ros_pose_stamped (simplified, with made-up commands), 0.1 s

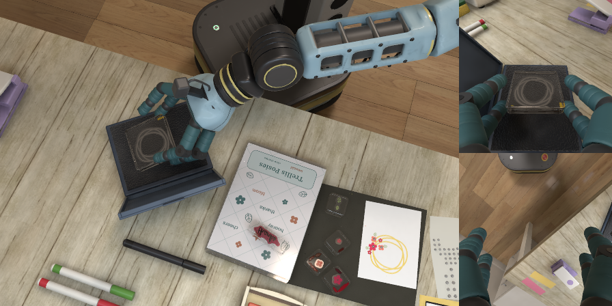R 408 54 253, 0 0 -100, 0 100 0, 112, tips 19 -66 131, 19 66 131, -19 66 131, -19 -66 131. L 458 374 56, 80 -10 -59, -12 -99 0, 67, tips 19 42 131, 19 -41 131, -19 -42 131, -19 42 131. Camera 486 663 738, -15 -30 -94, -90 44 1
right_pose: {position: {x: 0.4084, y: 0.0543, z: 0.2534}, orientation: {x: 0.000, y: -1.000, z: 0.001, w: 0.001}}
right_gripper: {position: 0.1117}
right_thumb: {thumb_x: 0.0186, thumb_y: -0.0658, thumb_z: 0.1312}
right_index: {index_x: 0.0186, index_y: 0.0657, index_z: 0.1312}
right_middle: {middle_x: -0.0186, middle_y: 0.0657, middle_z: 0.1312}
right_ring: {ring_x: -0.0186, ring_y: -0.0657, ring_z: 0.1312}
left_pose: {position: {x: 0.4575, y: 0.3736, z: 0.0561}, orientation: {x: 0.891, y: -0.053, z: 0.451, w: 0.028}}
left_gripper: {position: 0.0669}
left_thumb: {thumb_x: 0.0186, thumb_y: 0.0418, thumb_z: 0.1308}
left_index: {index_x: 0.0186, index_y: -0.0413, index_z: 0.1309}
left_middle: {middle_x: -0.0186, middle_y: -0.0424, middle_z: 0.1306}
left_ring: {ring_x: -0.0186, ring_y: 0.0422, ring_z: 0.1306}

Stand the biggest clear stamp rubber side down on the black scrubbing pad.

right_pose: {position: {x: 0.4083, y: 0.0543, z: 0.2534}, orientation: {x: 0.000, y: -1.000, z: 0.001, w: 0.000}}
left_pose: {position: {x: 0.4538, y: 0.3743, z: 0.0417}, orientation: {x: 0.904, y: -0.054, z: 0.422, w: 0.026}}
left_gripper: {position: 0.0732}
left_thumb: {thumb_x: 0.0186, thumb_y: 0.0468, thumb_z: 0.1308}
left_index: {index_x: 0.0186, index_y: -0.0473, index_z: 0.1309}
left_middle: {middle_x: -0.0186, middle_y: -0.0324, middle_z: 0.1316}
left_ring: {ring_x: -0.0186, ring_y: 0.0322, ring_z: 0.1316}
